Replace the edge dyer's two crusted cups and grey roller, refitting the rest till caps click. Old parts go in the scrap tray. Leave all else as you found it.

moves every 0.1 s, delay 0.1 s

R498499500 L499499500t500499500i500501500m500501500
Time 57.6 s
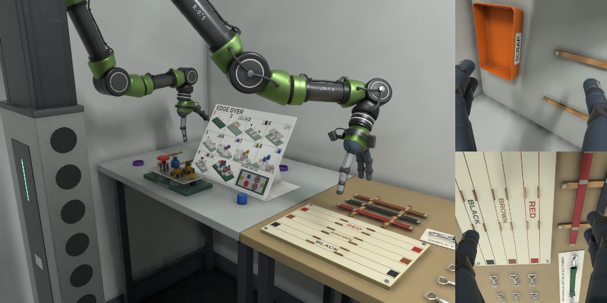C517 R583592484500600500569500573126t500425646i512574647m488574647e511519488 L463592653533588535440548436126t500575645i512426647m488426647e396533582

L497500497500498500500t500491500i500509500m500509500
L494501493499495500500t500488500i500512500m500512500
L487503483498489501500t500489500i500511500m500511500
L481504474496482501500t500489500i500511500m500511500
L475506462495474502500t500489500i500511500m500511500
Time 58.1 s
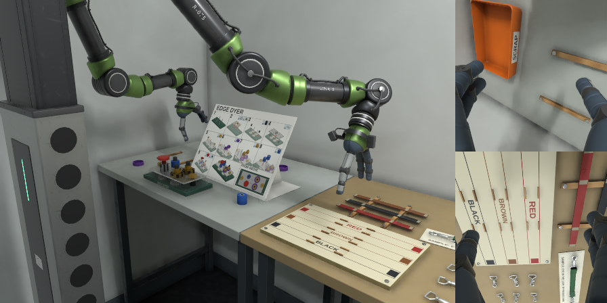C517 R583592484500600500569500573126t500425646i512574647m488574647e511519488 L462592651531588536443547433110t500564646i512437647m488437647e394534580

L471507451493466502500t500489500i500511500m500511500
L471506443491462502500t500489500i500511500m500511500
L474502439490459501500t500489500i500511500m500511500
L478495437488459501500t500489500i500511500m500511500
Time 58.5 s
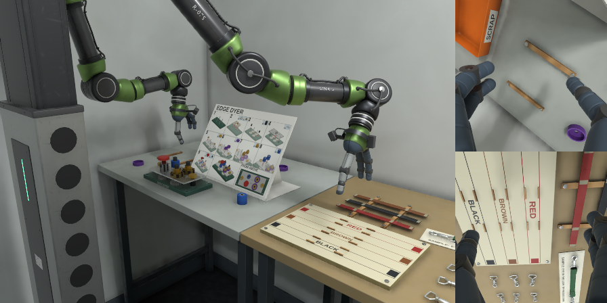C517 R583592484500600500569500573126t500425646i512574647m488574647e511519488 L453594636516591538469541414085t500552646i512450647m488450647e387537571

L480488434486458500500t500489500i500511500m500511500
L479482432485460499500t500498500i500501500m500501500
L477478430484461498500t500486498i500511499m500511499
L474477430484464497500t500496500i500504500m500504500
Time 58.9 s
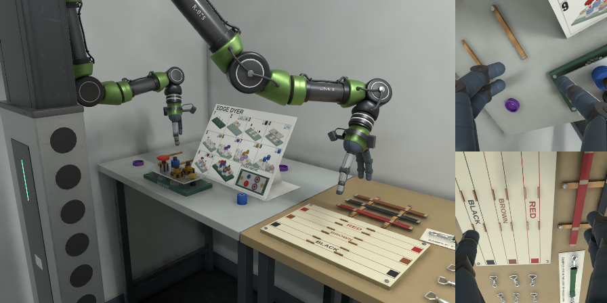C517 R583592484500600500569500573126t500425646i512574647m488574647e511519488 L446592614500596528514527405062t500540646i512461647m488461647e377539561

L474477432484465496500t500496500i500505500m500505500
L476484440486470495500t500487497i500511498m500511498
L480492451489475495500t500501500i500501500m500501500
L486501467492483497500t500502500
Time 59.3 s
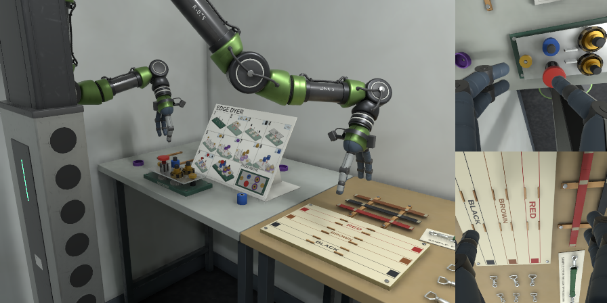C517 R583592484500600500569500573126t500425646i512574647m488574647e511519488 L439584590496599509552510415048t500533645i512467646m488467646e362538550

L492508482
L496509494
hold
L499502500500500499500
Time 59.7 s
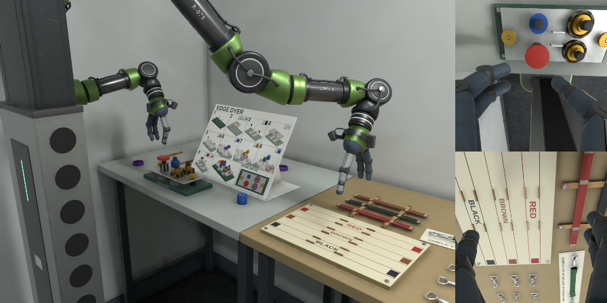C517 R583592484500600500569500573126t500425646i512574647m488574647e511519488 L435586581498600502564503424050t500534645i512467647m488467647e354537545

hold
hold
L498500500
L499501500
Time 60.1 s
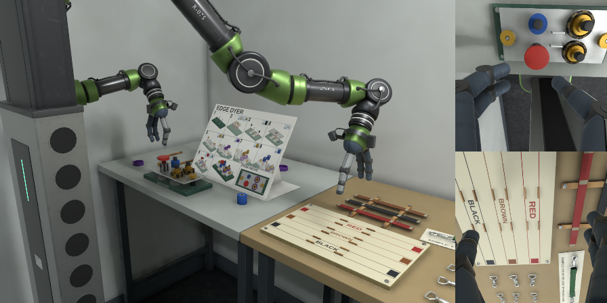C517 R583592484500600500569500573126t500425646i512574647m488574647e511519488 L436586581499600502565502424050t500534645i512467647m488467647e354536544

L500506500
L503513500
L506524500
L509531500
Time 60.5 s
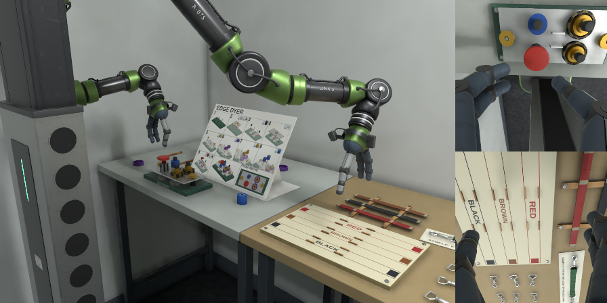C517 R583592484500600500569500573126t500425646i512574647m488574647e511519488 L436588581498600502564503424050t500534645i512467647m488467647e354536545

L507531499
L504527500
L500521500
L499516500
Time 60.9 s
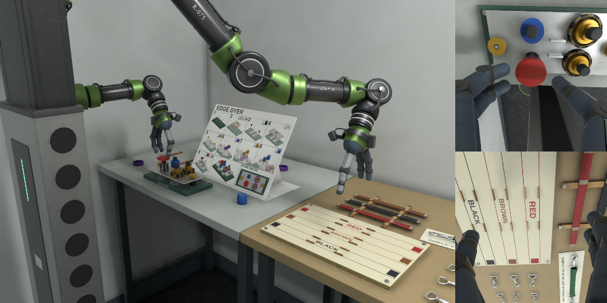C517 R583592484500600500569500573126t500425646i512574647m488574647e511519488 L439598581498600502564503424050t500534645i512467647m488467647e356537546

L498510499
hold
hold
hold
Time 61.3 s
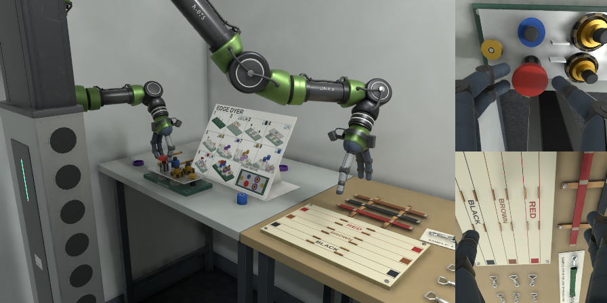C517 R583592484500600500569500573126t500425646i512574647m488574647e511519488 L439603581499600502564503424050t500534645i512467647m488467647e356537547

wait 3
L498499500
hold
hold
L498499500i500501500m500501500
Lt500495500i500505500m500505500
hold
Li500505500m500505500
Lt500495500i500505500m500505500
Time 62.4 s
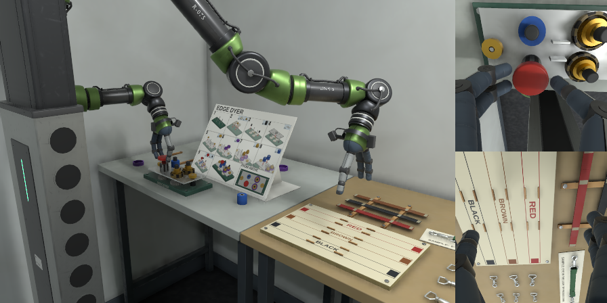C517 R583592484500600500569500573126t500425646i512574647m488574647e511519488 L438602581499600502564503424044t500531645i512470647m488470647e356537546

Lt500495500i500505500m500505500
Li500505500m500505500
Lt500499500i500501500m500501500
Lt500484495i500512496m500512496
Lt500470487i500523491m500523491
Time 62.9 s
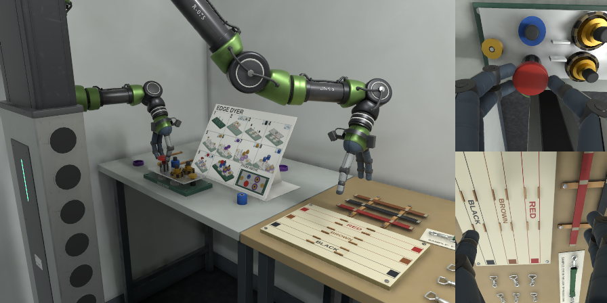C517 R583592484500600500569500573126t500425646i512574647m488574647e511519488 L438602581499600502564503424034t500526645i512475646m488475646e356537546

Lt500462480i500531487m500530487
L499497501m500529488
L499493501m500530488
L499489501i500531487
L499484501
L496483505500497500500
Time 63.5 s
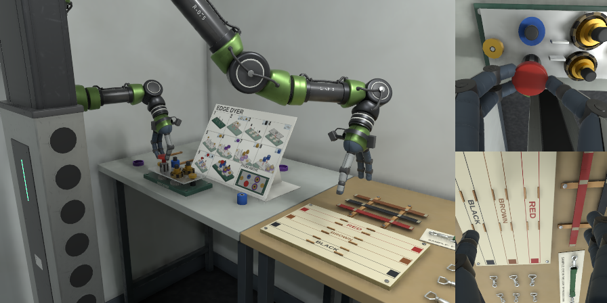C517 R583592484500600500569500573126t500425646i512574647m488574647e511519488 L439600581498600502564503424032t500525644i512475646m488476646e356537546

L492485512500493500500
L485492524500486500500
L479503538500478500500
L473515549500471500500
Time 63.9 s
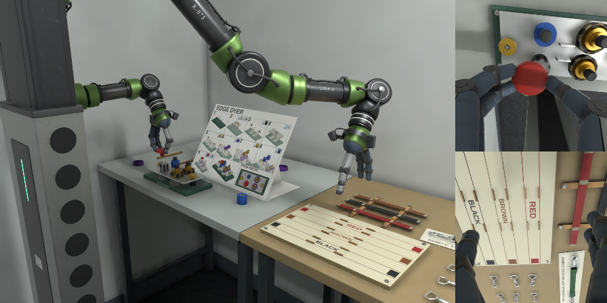C517 R583592484500600500569500573126t500425646i512574647m488574647e511519488 L436596586498600502572502430032t500525644i512475646m488476646e356537545

L470523556500466500500
L469529557500465500500
L470534555501465500500
L474537548501469500500
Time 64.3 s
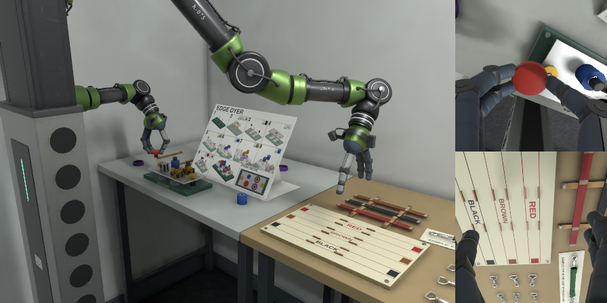C517 R583592484500600500569500573126t500425646i512574647m488574647e511519488 L426604604498600500592502462032t500525644i512475646m488476646e360537541

L479536538501474501500
L486531526501482501500
L492525514
L496520505501496500500
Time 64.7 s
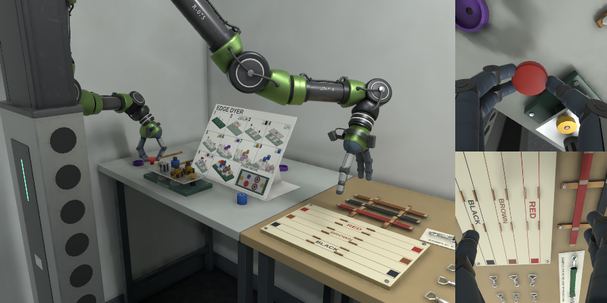C517 R583592484500600500569500573126t500425646i512574647m488574647e511519488 L420616616498600499599502490032t500525644i512475646m488476646e366538543

L498515501
L498510500
hold
hold
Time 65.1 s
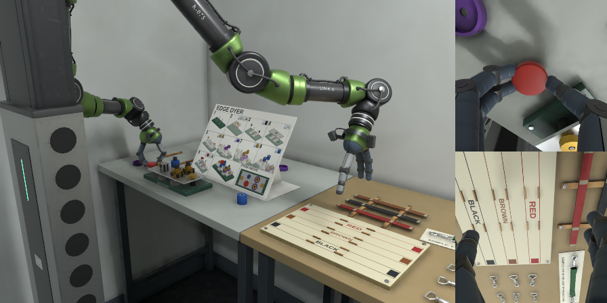C517 R583592484500600500569500573126t500425646i512574647m488574647e511519488 L419621617498600500600502492032t500525644i512475646m488476646e366538545

hold
L499500500t500466483i500530488m500529488
L499501500t500483494i500515496m500514496
Lt500501500i500500501m500500501
Lt500502500i500499500m500499500
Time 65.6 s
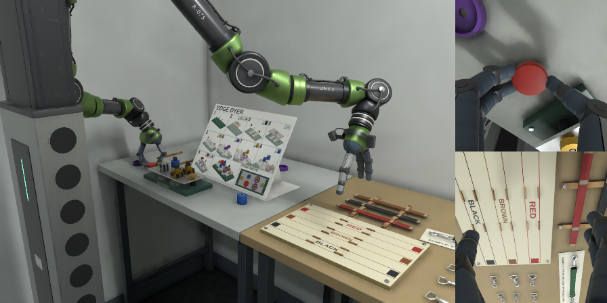C517 R583592484500600500569500573126t500425646i512574647m488574647e511519488 L419621617498600500600502492033t500525644i512475646m488476646e367538545

L499500500t500502500i500497500m500498500
Lt500503500i500497499m500497499
L499498500t500506501i500493500m500492500
L499491500t500508501m500492500
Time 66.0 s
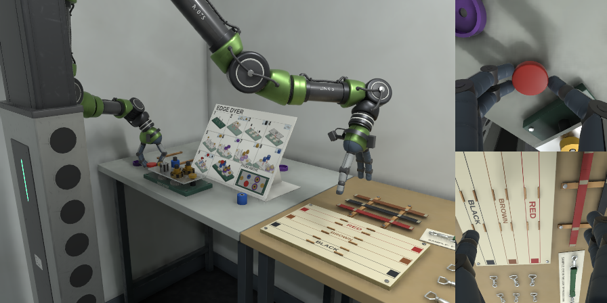C517 R583592484500600500569500573126t500425646i512574647m488574647e511519488 L419621617497600500600503492040t500529644i512471646m488473646e367538545

L498483499500501500500t500505501i500496500m500495500
L497478496500507501500m500498500
L496476493500514502500
L494479488500525503500
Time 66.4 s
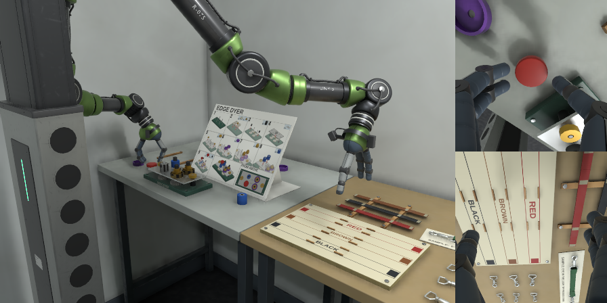C517 R583592484500600500569500573126t500425646i512574647m488574647e511519488 L419616617497600501599503488051t500535645i512467646m488466646e366538544

L493483483500534504500
L492488479501540505500
L492490478502543505500
L492492477502543505500
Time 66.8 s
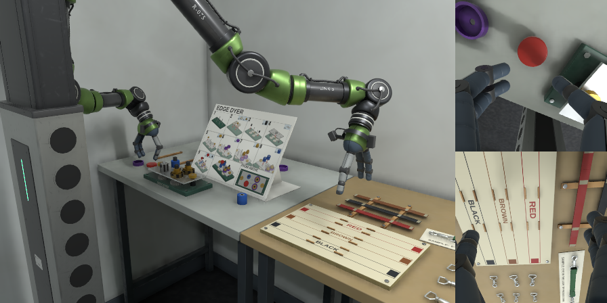C517 R583592484500600500569500573126t500425646i512574647m488574647e511519488 L417610611493600504587508451051t500535645i512467646m488466646e365538543

L492494476502543505500
L493496475503543504500
L494497475504543504500
L495497475504543503500
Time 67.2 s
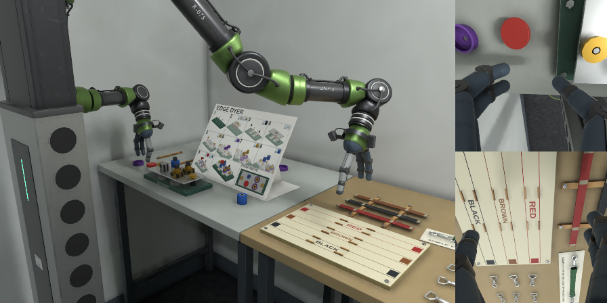C517 R583592484500600500569500573126t500425646i512574647m488574647e511519488 L415608603491599512552515416051t500535645i512467646m488466646e362537542

L495497475504543503500
L495496476504543502500
L495496476505543501500
L495495476505543500500
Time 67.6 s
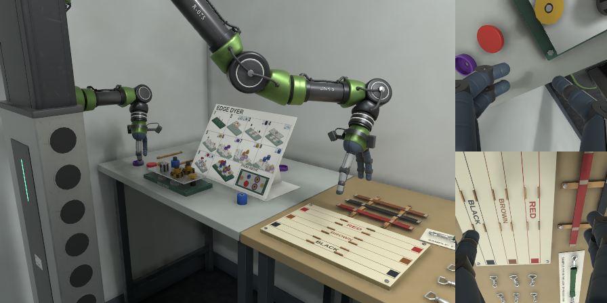C517 R583592484500600500569500573126t500425646i512574647m488574647e511519488 L414607595496598521504521402051t500535645i512467646m488466646e356536540

L495495477505543500500
L495494478504543500500
L496493478504543499500
L496492479504543499500
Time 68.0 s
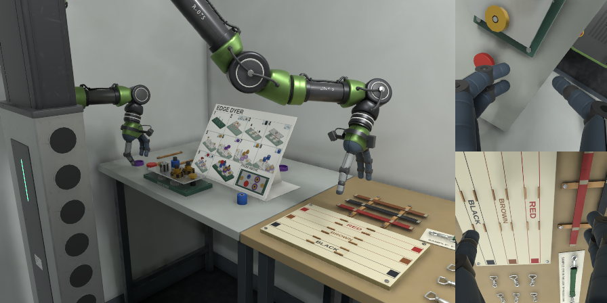C517 R583592484500600500569500573126t500425646i512574647m488574647e511519488 L413605587508596525456526414051t500535645i512467646m488466646e348534539

L496491480504544498500
L496490481504544498500
L496488482503543498500
L496487482503543498500
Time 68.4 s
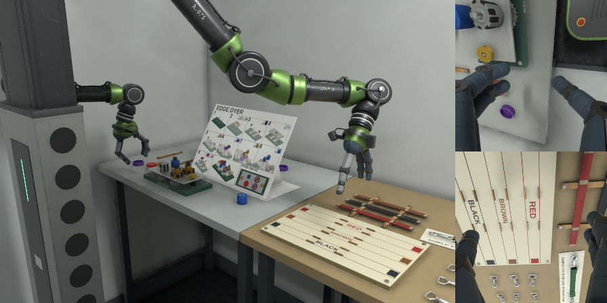C517 R583592484500600500569500573126t500425646i512574647m488574647e511519488 L413602580522595522420531448051t500535645i512467646m488466646e338531540

L496487483503543498500
L496487483502543497500
L497486484502543497500
L497486484501543497500
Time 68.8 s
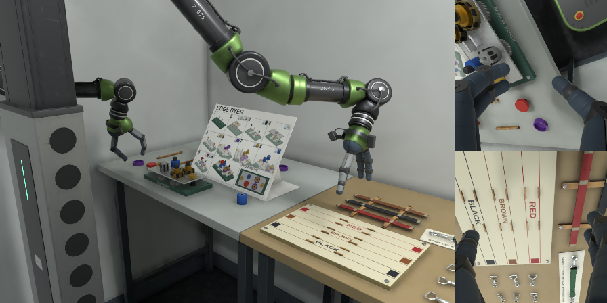C517 R583592484500600500569500573126t500425646i512574647m488574647e511519488 L412598574533594511406534494051t500535645i512467646m488466646e329527543

L497486485501544497500
L498486485501544496500
L497487484501544496500
L497487484500543496500
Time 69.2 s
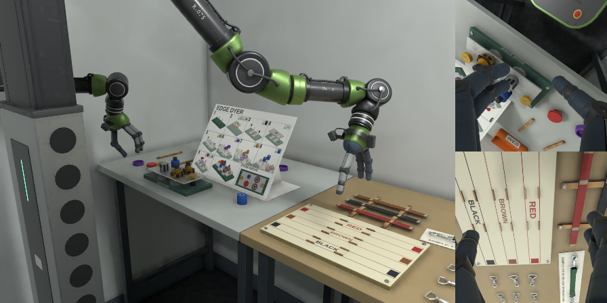C517 R583592484500600500569500573126t500425646i512574647m488574647e511519488 L412593569538592493417537541051t500535645i512467646m488466646e323524545

L497487484499543496500
L497487484499543496500
L496487484499543496500
L496487484498543496500
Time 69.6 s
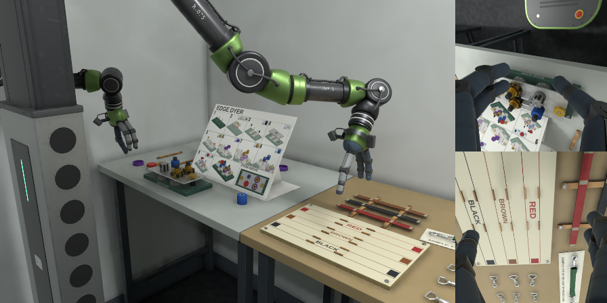C517 R583592484500600500569500573126t500425646i512574647m488574647e511519488 L411589563534591474449541576051t500535645i512467646m488466646e318521545

L496486484498543497500
L496486483497544497500
L495486482497544497500
L494487482496544498500
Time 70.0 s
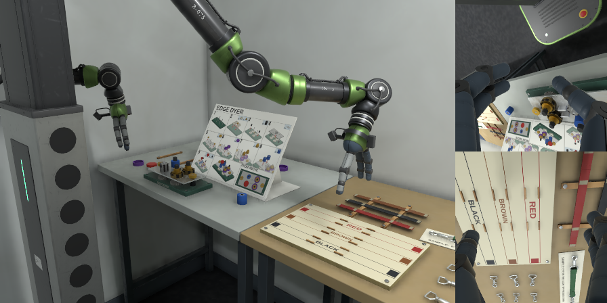C517 R583592484500600500569500573126t500425646i512574647m488574647e511519488 L410584557519589458493544589051t500535645i512467646m488466646e317520544

L494487482496543498500
L495487484496540498500
L495489485497536499500
L496491488497528499500
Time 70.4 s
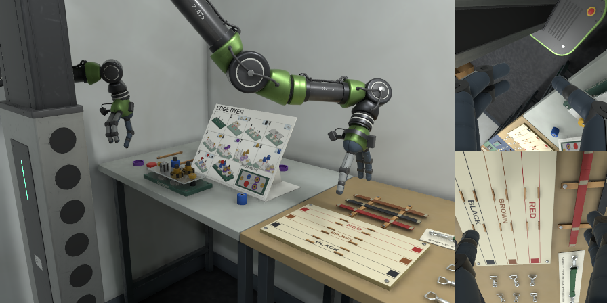C517 R583592484500600500569500573126t500425646i512574647m488574647e511519488 L408580551498586450537548580051t500535645i512467646m488466646e319521544

L496494491498520500500
hold
L498498498
hold
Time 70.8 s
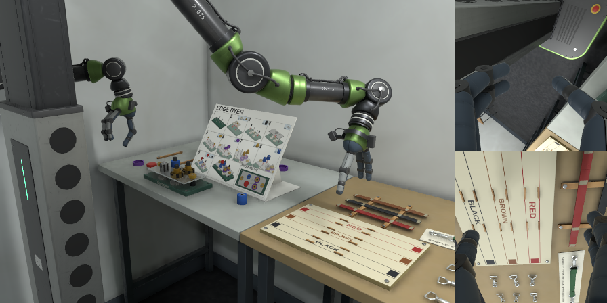C517 R583592484500600500569500573126t500425646i512574647m488574647e511519488 L407578548486585450554549569051t500535645i512467646m488466646e320523547

hold
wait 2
B506501500
B517504501
R500499501 B531507502
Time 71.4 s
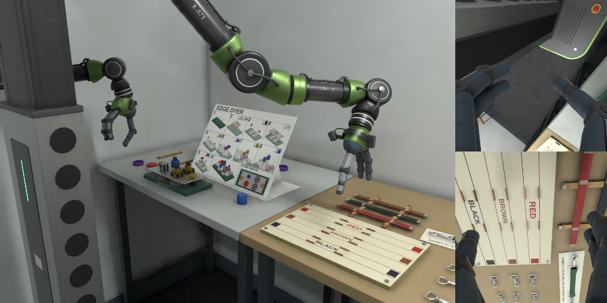C517 R583592484500600500569500573126t500425646i512574647m488574647e511519488 L407577548486585450554549569051t500535645i512467646m488466646e321523548

B542509502
B550510502
B555512502
B557512503
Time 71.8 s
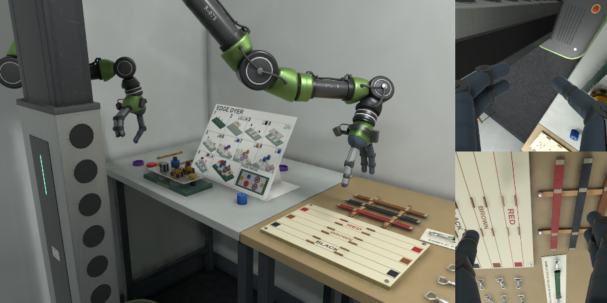C517 R591592499500600500568500573126t500425646i512574647m488574647e520519503 L415577562487585450553549569051t500535645i512467646m488466646e329523560

B556512503
B552511503
B545510502
B536507501
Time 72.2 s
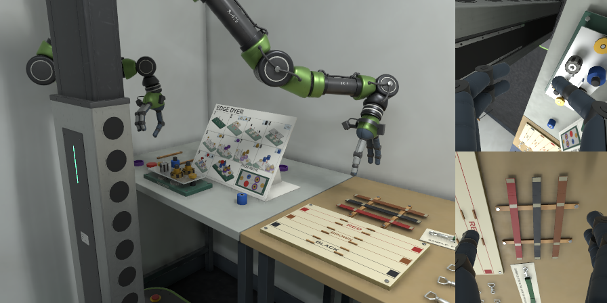C517 R604592521500600500568500574126t500425646i512574647m488574647e532519524 L428578583487585449553549569051t500535645i512467646m488466646e341523581

B524505501
B512502501
hold
hold
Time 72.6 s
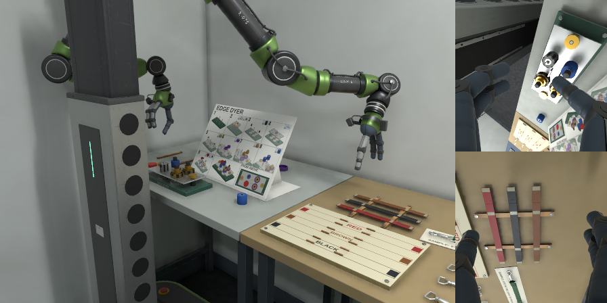C517 R610592532500600499567501574126t500425646i512574647m488574647e537520534 L433578593487585449552549569051t500535645i512467646m488466646e346522590

hold
hold
hold
hold
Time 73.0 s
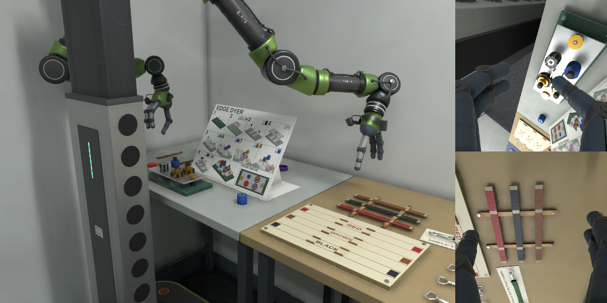C517 R610592530500600500567500574126t500425646i512574647m488574647e538519534 L432577591487585450553549570051t500535645i512467646m488466646e346523590

hold
hold
hold
hold
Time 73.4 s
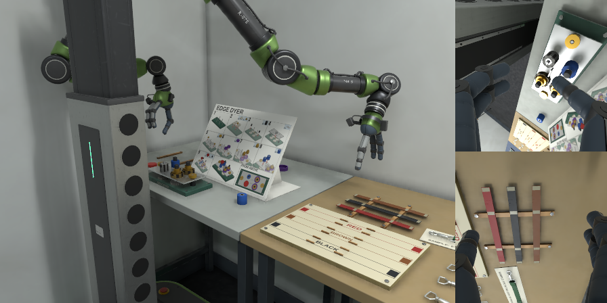C517 R610592531500600500567500574126t500425646i512574647m488574647e538519534 L433578593487585449552549570051t500535645i512467646m488466646e346523590

hold
hold
L503501498501503500500
L508503494503507499500
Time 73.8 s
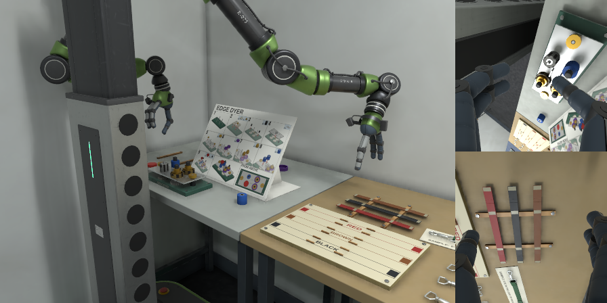C517 R610592531500600500567500574126t500425646i512574647m488574647e538519534 L433577592487585449552549570051t500535645i512467646m488466646e346523590

L517506488507515498500
L525510482510522497500
L532513474514529494500
L535516467516534491500
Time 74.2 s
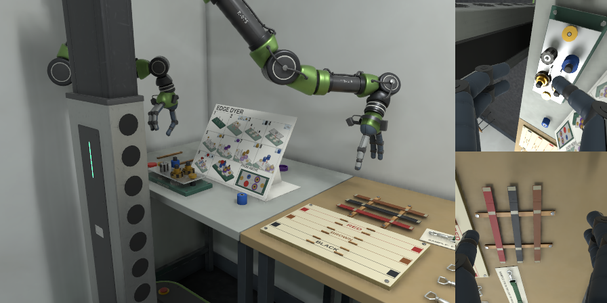C517 R610592531500600500567500574126t500425646i512574647m488574647e538519534 L438579589482589457563544564051t500535645i512467646m488466646e351526600

L531518461516537488500
L524520458515538486500
L516521458513538484500
L510522461511537483500
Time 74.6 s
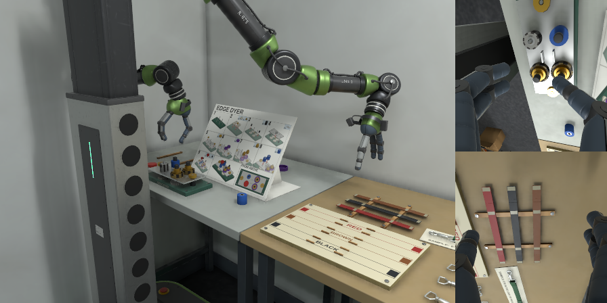C517 R610592531500600500567500574126t500425646i512574647m488574647e538519534 L449586579480597483588525539051t500535645i512467646m488466646e366532616

L504524470507531484500
L500525479504524487500
L498523489501515492500
L498518495
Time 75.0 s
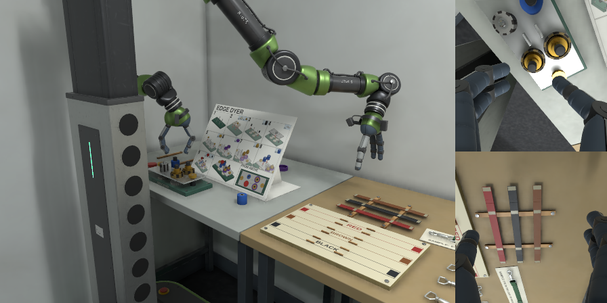C517 R610592531500600500567500574126t500425646i512574647m488574647e538519534 L453594568494600500600506505051t500535645i512467646m488466646e373533623

hold
L499505500
hold
hold
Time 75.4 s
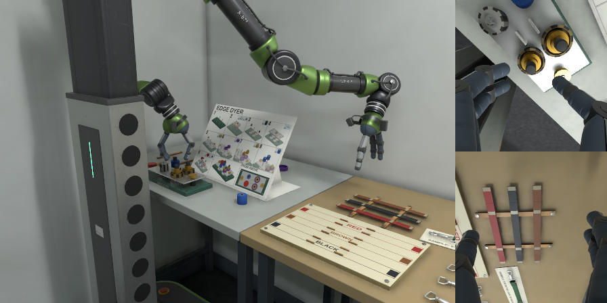C517 R610592531500600500567500574126t500425646i512574647m488574647e538519534 L453598566498600500600502498051t500535645i512467646m488466646e373533625

hold
L498506501
L498513502
L498520502
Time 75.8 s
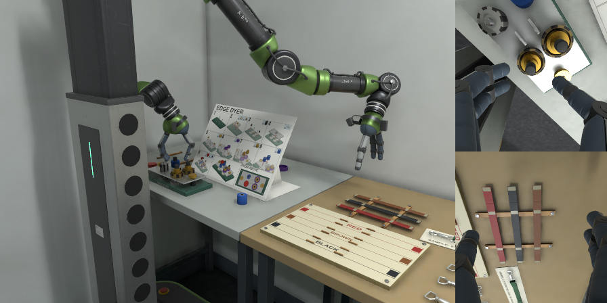C517 R610592531500600500567500574126t500425646i512574647m488574647e538519534 L453599567498600500600502498051t500535645i512467646m488466646e373533625

L498523502
L498524501
L498523500
L499521500
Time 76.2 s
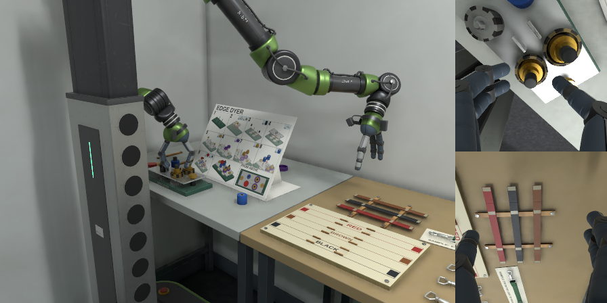C517 R610592531500600500567500574126t500425646i512574647m488574647e538519534 L452607567497600500600503498051t500535645i512467646m488466646e373533624

L499518500
L499512500
hold
hold
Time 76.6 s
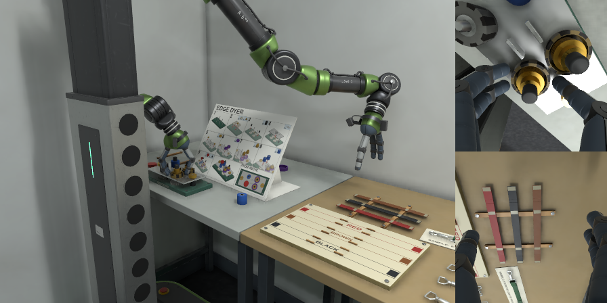C517 R610592531500600500567500574126t500425646i512574647m488574647e538519534 L453613567497600500600503498051t500535645i512467646m488466646e374533623

hold
Lt500496500i500504500m500504500
Lt500495500i500505500
Lt500495500m500505500
Lt500495500i500505500m500505500
Lt500501500i500505500
Lt500492498i500505499m500505499
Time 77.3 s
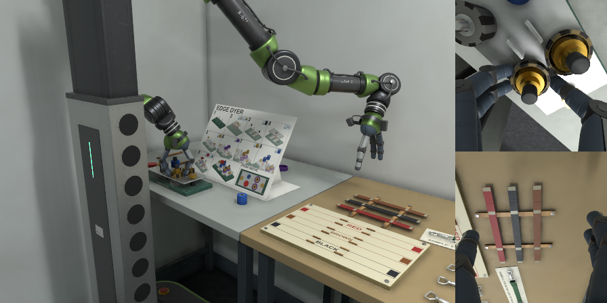C517 R610592531500600500567500574126t500425646i512574647m488574647e538519534 L453613567498600500600502498043t500532646i512472647m488471647e374533623

Lt500477492i500516495m500517495
Lt500463483i500526490m500527490
L499499500t500462481i500529489m500530489
L499495500t500462482i500530489m500531488
L498491499t500464483
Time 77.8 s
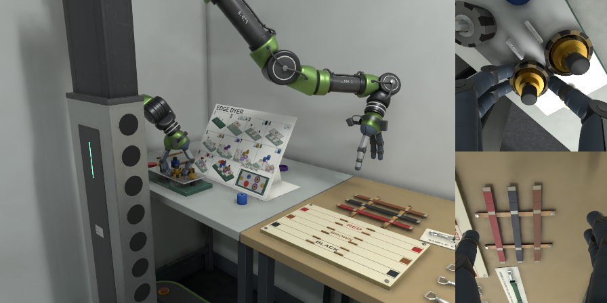C517 R610592531500600500567500574126t500425646i512574647m488574647e538519534 L453613567497600500600503498038t500527644i512473646m488471646e374533623

L498485499
L499479499
L498474499500500500500
L499468500500500501500
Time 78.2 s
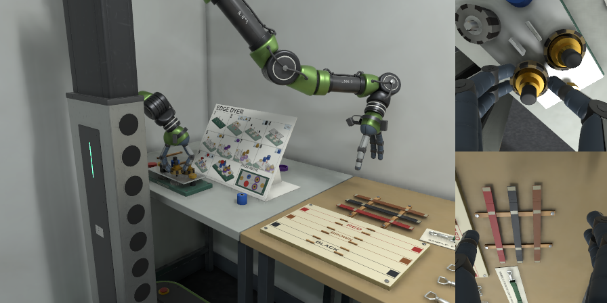C517 R610592531500600500567500574126t500425646i512574647m488574647e538519534 L453609567498600500600502498038t500527644i512473646m488471646e374533624

L500464501500499501500
L502463504500497501500
L508470515501489501500
L514476529500480501500
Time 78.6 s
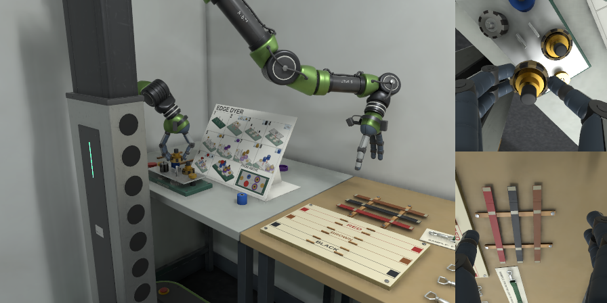C517 R610592531500600500567500574126t500425646i512574647m488574647e538519534 L453597568497600500600503500038t500527644i512473646m488471646e372533624

L516483548500470500500
L513488563500464500500
L506491574501461500500
L500494579501460500500
